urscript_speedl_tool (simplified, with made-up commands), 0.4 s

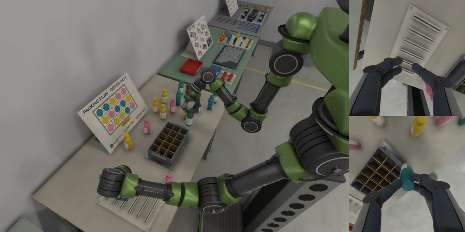R 127 803 834, 1 100 1, 92 -1 40, 15, tips 0 -16 145, 12 16 147, -12 16 147. L -165 847 380, 0 100 0, 12 0 99, 19, tips 0 19 145, 12 -17 147, -12 -18 147. Base. Camera 1018, 3 71 70, 100 -4 0

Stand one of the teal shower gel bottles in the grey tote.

right: speedl(in_tool([-0.069, -0.232, 0.000, -0.02, 0.00, 0.00]), a=5)
right: rq_move(255)
right: set_thumb([0.000, 0.000, 0.000])
right: set_index([0.000, 0.000, 0.000])
right: set_middle([0.000, 0.000, 0.000])
left: speedl(in_tool([0.000, 0.000, 0.001, 0.00, 0.00, 0.00]), a=5)
left: rq_move(216)
left: set_thumb([0.000, 0.000, 0.000])
left: set_index([0.000, 0.000, 0.000])
left: set_middle([0.000, 0.000, 0.000])
set_base([0.000, 0.000, 0.000])
